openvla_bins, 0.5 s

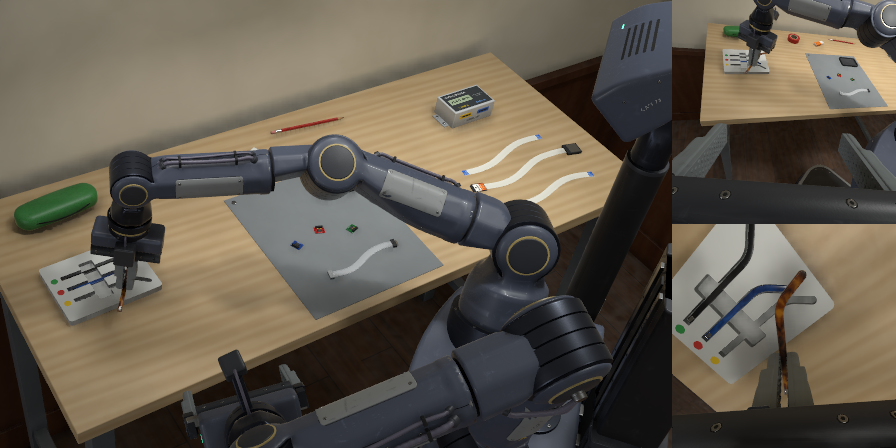R -355 95 1558, -20 73 65, 98 15 13, 6. L -120 201 1129, -24 -19 95, 95 -24 19, 110. Camera 1250, 12 -71 -69

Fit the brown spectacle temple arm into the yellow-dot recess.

115 124 133 108 173 183 0 128 128 128 128 128 128 255
